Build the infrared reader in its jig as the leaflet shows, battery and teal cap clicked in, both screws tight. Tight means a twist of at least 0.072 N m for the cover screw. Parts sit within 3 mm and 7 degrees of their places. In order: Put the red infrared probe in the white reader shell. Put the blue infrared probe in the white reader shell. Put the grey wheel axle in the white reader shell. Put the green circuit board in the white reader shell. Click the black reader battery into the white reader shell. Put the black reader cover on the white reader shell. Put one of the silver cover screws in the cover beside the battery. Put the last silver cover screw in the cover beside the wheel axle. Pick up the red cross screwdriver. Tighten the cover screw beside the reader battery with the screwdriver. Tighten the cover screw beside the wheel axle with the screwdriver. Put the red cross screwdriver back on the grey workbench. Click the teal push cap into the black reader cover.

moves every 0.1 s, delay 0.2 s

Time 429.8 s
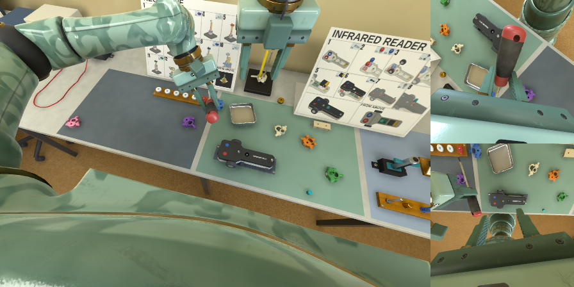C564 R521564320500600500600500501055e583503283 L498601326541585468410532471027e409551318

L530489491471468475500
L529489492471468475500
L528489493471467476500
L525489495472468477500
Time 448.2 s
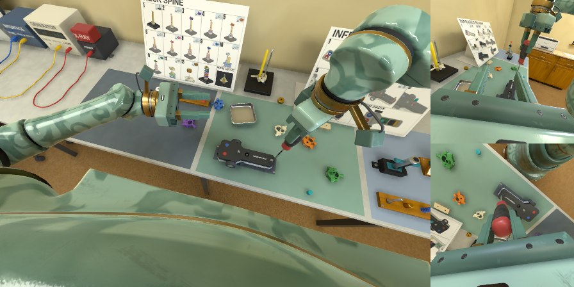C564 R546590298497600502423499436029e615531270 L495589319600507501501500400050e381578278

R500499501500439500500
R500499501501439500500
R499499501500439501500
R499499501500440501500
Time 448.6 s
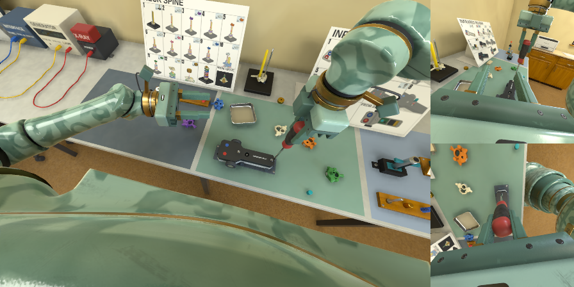C564 R547590299496600499500499400029e614526270 L495589319600507501501500400050e381578278

R499499501500440500500
R498499501500439500500
R498499500500439500500
R498499500500439501500
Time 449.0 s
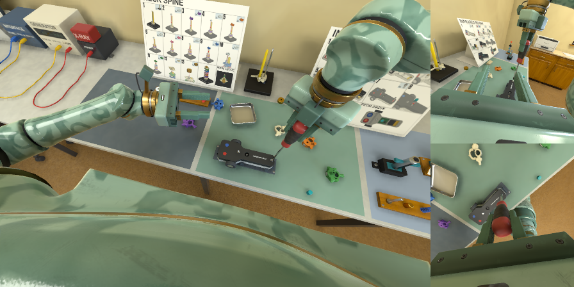C564 R546590299498600496577499436029e612521271 L495589319600507501501500400050e381578278

R498499499500439501500
R498499499500443500500
R499499499500464500500
R500499499500486500500
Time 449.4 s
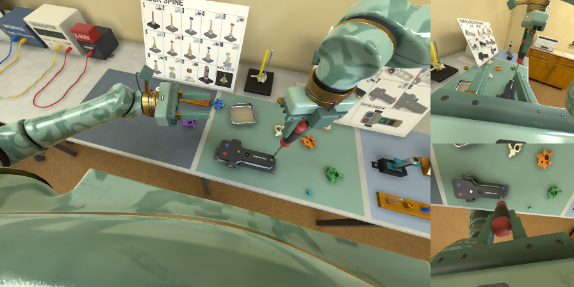C564 R546590300501600496598500520029e609516273 L495589319600507501501500400050e381578278

hold
R500499500
hold
hold
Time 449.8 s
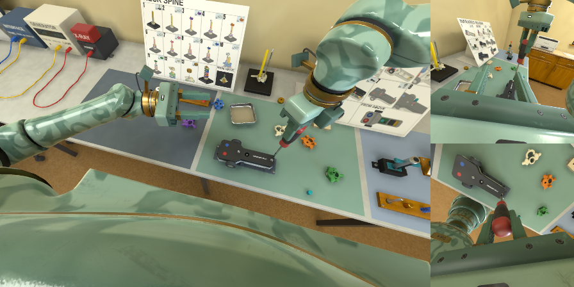C564 R545589299502600497587500550029e608515273 L495589319600507501501500400050e381578278

hold
hold
R499500500
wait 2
R500499499
R501500498
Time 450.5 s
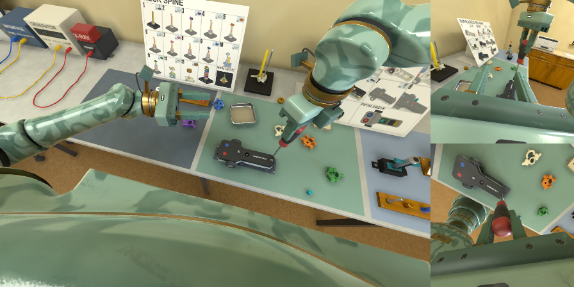C564 R545590300502600497587499549029e608515273 L495589319600507501501500400050e381578278

R502501496
R502504496
R501508497
R500508499500513500500
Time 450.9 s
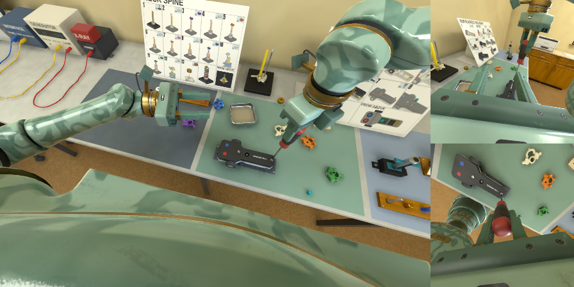C564 R546590299502600497587499549029e608515273 L495589319600507501501500400050e381578278

R500504500500537500500
R500502500500555500500
R500502500500561500500
R499502501500563500500
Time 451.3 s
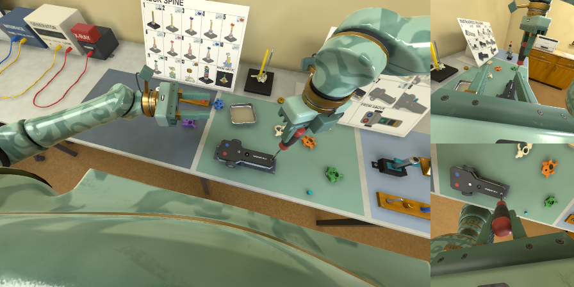C564 R546592299501600496598499518029e609517273 L495589319600507501501501400050e381578278

R499502501500563500500
R499502501500562500500
R500502501501563500500
R500502501501563500500
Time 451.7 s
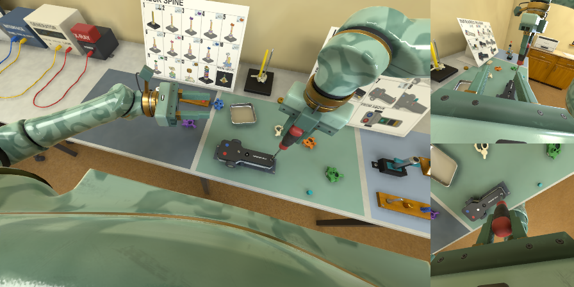C564 R545592299499600496575499434029e611522273 L495589319600507501501500400050e381578278

R500502501501563500500
R500502502501562500500
R500502502501562500500
R500502502501563500500
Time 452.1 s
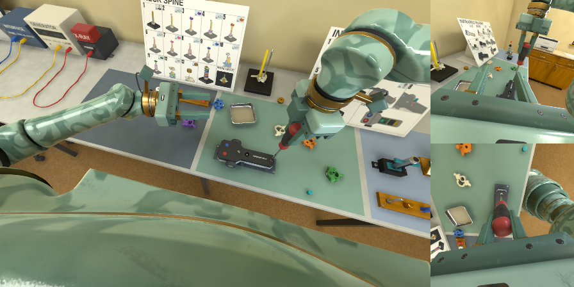C564 R545592299497600499495499400029e613527272 L495589319600507501501500400050e381578278

R500502502502563500500
R500502502502563500500
R500502502502563500500
R500503502502563500500
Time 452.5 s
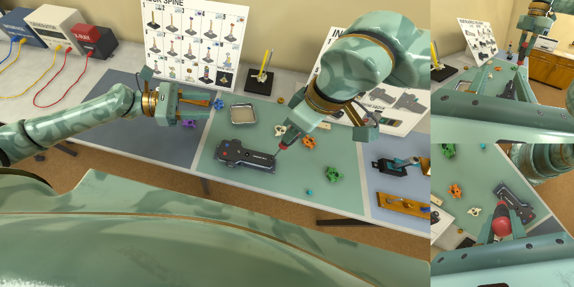C564 R545592299498600502419499441029e614532272 L495589319600507501501501400050e381578278

R500503502502563500500
R501503502502563500500
R501503502502562501500
R500503501502563500500
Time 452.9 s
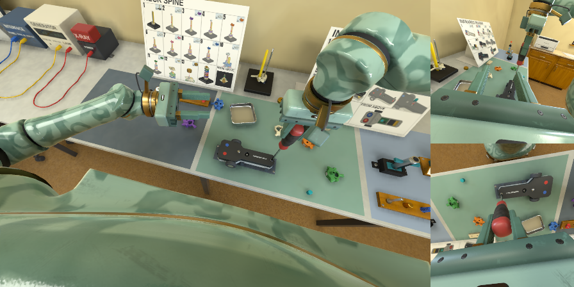C564 R545592300502600502404501527029e613538273 L495589319600507501501501400050e381578278

R500503501502562500500e495522501
R500503502502563500500
R500503502502563501500
R499503501502563501500e497516499
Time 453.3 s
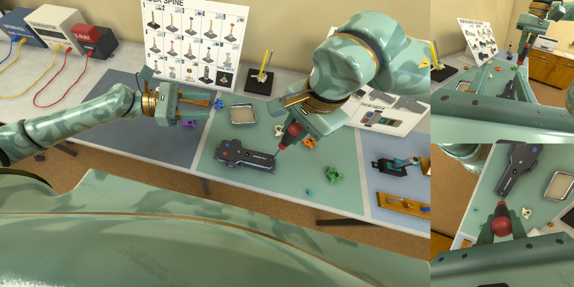C564 R546592299504600500461501592029e611545274 L495589319600507501501501400050e381578278

R499503501503563500500
R499503502502563500500
R499503503502563501500
R499503502503550501500
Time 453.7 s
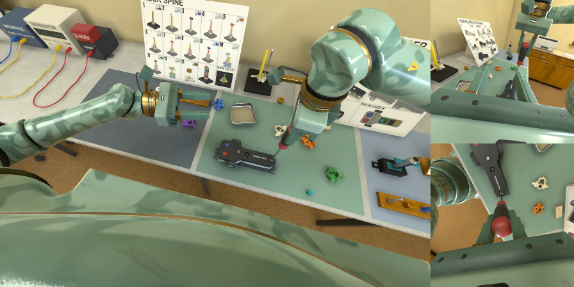C564 R545592299505600497548500588029e609551274 L495589319600507501501500400050e381578278

R499503502503526501500
hold
hold
hold
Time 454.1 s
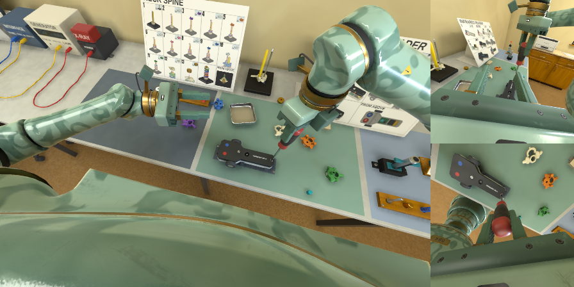C564 R545592300503600496587499549029e608556274 L495589319600507501501501400050e381578278

R500498501502492501500
R499494501502482501500
R498493500501464501500
R498496498501449501500
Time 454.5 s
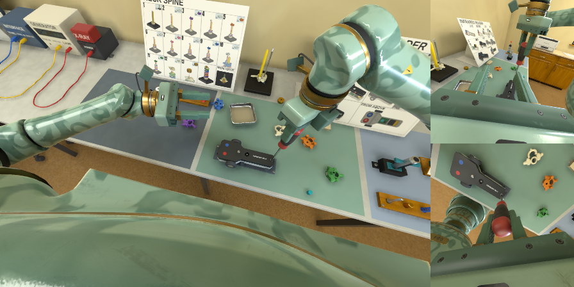C564 R545592299503600496584500555029e608556274 L495589319600507501501500400050e381578278

R499498497500441500500
R500499497500441500500
R500499497500440500500
R500499497500439501500
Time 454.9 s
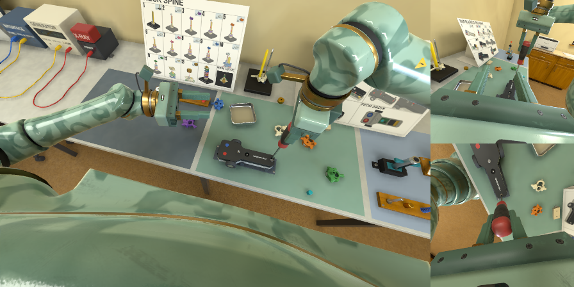C564 R544590299504600500526499597029e609549274 L495589319600507501501500400050e381578278

R501499497500440500500
R502499497500440500500
R502499498500440500500
R502499499500440500500
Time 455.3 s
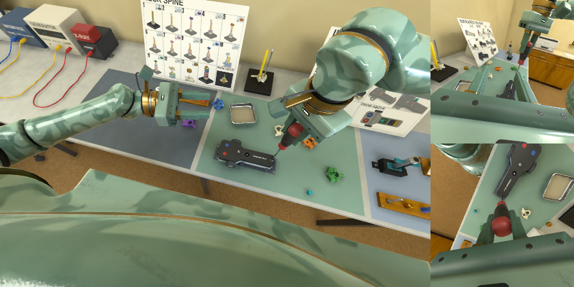C564 R545590298503600503442499581029e611542273 L495589319600507501501500400050e381578278

R502499499500439500500
R502499499500440501500
R503499500500439501500
R503499500500439500500
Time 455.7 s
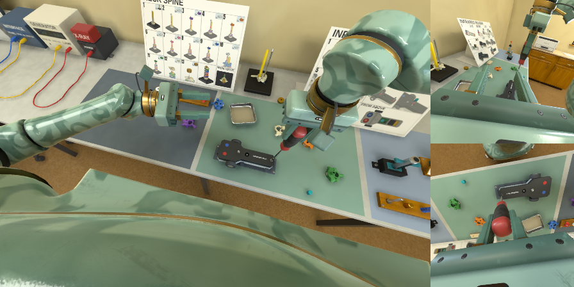C564 R546590298500600504400500507029e614535271 L495589319600507501501500400050e381578278

R502499501500439500500
R501499502500440501500
R501499502500440501500
R501499502500440500500
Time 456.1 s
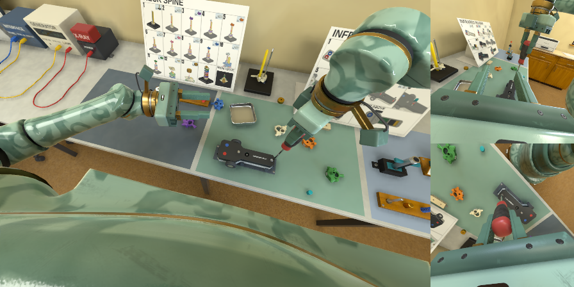C564 R546590298497600502431500427029e615530270 L495589319600507501501500400050e381578278

R501498502500440500500
R500498502500439500500
R499499502500439501500
R498499502500440501500
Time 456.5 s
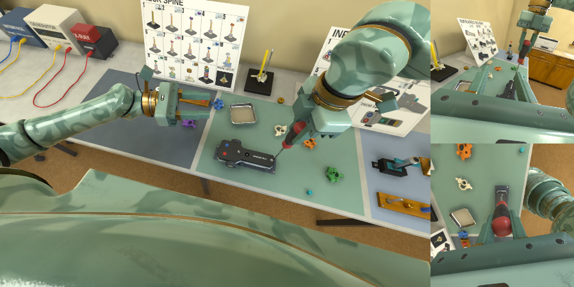C564 R547590299496600499512499401029e614525270 L495589319600507501501500400050e381578278

R498499501500440500500
R498499501500439500500
R498499501501439500500
R498499500500439501500
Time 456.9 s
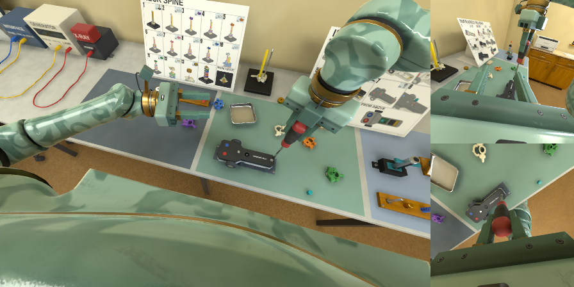C564 R546590300499600496584499445029e612521271 L495589319600507501501500400050e381578278

R498499499500440500500
R498499499500444500500
R498499499500464500500
R499499499500486500500
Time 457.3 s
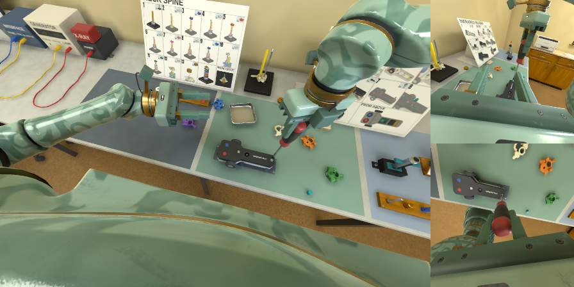C564 R545590300502600497596499530029e609516273 L495589319600507501501500400050e381578278

hold
hold
hold
R501502497
R503504495501500501500
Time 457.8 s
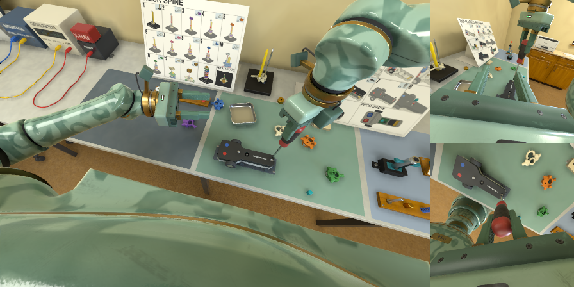C564 R545589300502600497587499550029e608514273 L495589319600507501501500400050e381578278

R502507496
R501508498500504500500
R499506500500525500500
R499503500500548500500
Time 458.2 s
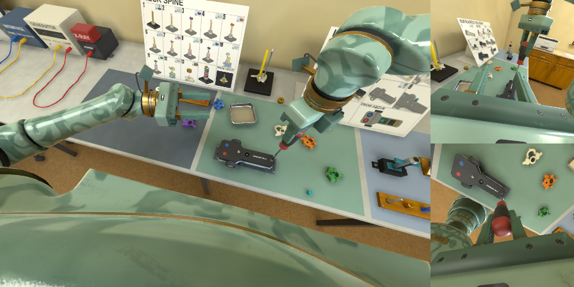C564 R546592298501600498587500549029e609515272 L495589319600507501501500400050e381578278

R500503500500560500500
R500503501500562501500
R499503501500563500500
R499503501500562500500
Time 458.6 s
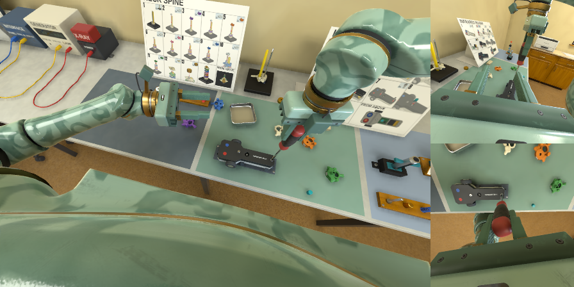C564 R546592299500600497599499484029e610519273 L495589319600507501501500400050e381578278

R499503501501563500500
R500503501501563501500
R500503502501563501500
R499503502501562500500
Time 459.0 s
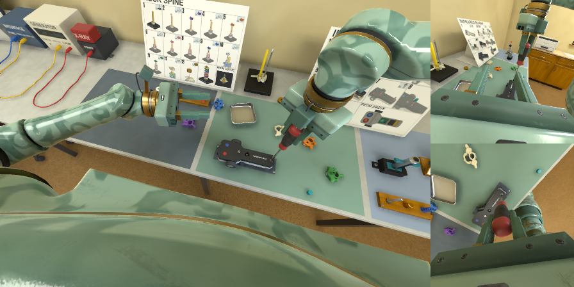C564 R545592299499600498549499413029e612524272 L495589319600507501501500400050e381578278

R499503502501562500500
R500503502502562500500
R500503502502563501500
R500503502502563500500
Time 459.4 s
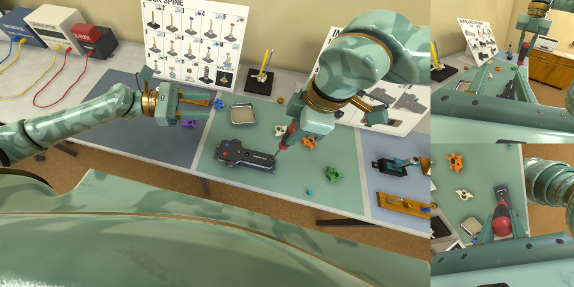C564 R545592299498600499462499407029e613529272 L495589319600507501501500400050e381578278

R500503502502562500500
R500503502502562500500
R500503502502563500500
R501503502502563500500
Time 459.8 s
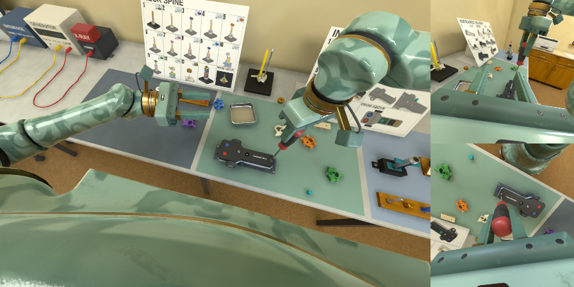C564 R545592299500600501404500471029e613534272 L495589319600507501501500400050e381578278

R501503502502563500500
R500503502502563500500
R500503502502563500500
R500503502502563500500
